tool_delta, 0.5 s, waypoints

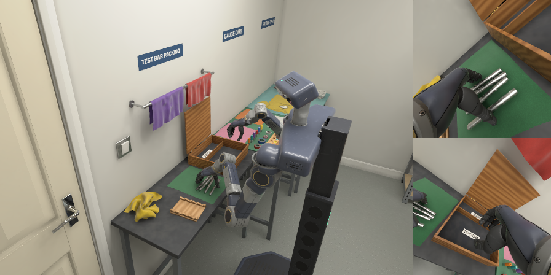R 174 808 1483, -9 99 5, -86 -11 50, 39, tips 15 20 124, 21 74 125, 4 74 125, -13 74 122, -27 76 110. L 24 1012 1308, 0 100 0, 86 0 -51, 96, tips 15 12 123, 21 -105 124, 4 -107 125, -13 -107 122, -28 -105 102. Base. Camera 1831, 1 48 88, 100 -1 0

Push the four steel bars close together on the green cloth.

R500500500500500500499t500500500i500500500m500500500r500499500l500500500 L500500502500500500498t500494502i500503501m500503500r500503500l500502501 B500500500
